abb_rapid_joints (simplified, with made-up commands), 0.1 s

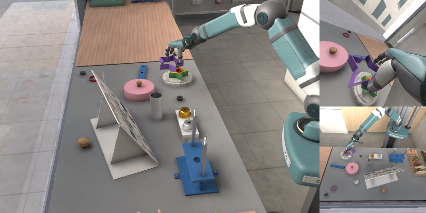R joints 38 41 83 7 3, 638 -432 161, 19 -11 -98, 75 -63 21, 44, tips 14 6 124, 16 85 125, 6 44 67. Torso joints 590. Base. Camera 387 964 873, 18 -80 -57, -98 -22 -1
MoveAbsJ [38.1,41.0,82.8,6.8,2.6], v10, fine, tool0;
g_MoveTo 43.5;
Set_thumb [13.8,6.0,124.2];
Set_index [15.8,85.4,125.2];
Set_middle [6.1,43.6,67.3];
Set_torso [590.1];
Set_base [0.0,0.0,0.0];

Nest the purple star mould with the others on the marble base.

MoveAbsJ [42.6,47.8,73.2,11.8,2.9], v400, fine, tool0;
g_MoveTo 28.6;
Set_thumb [14.8,10.0,124.2];
Set_index [16.0,80.8,125.2];
Set_middle [6.1,43.6,67.7];
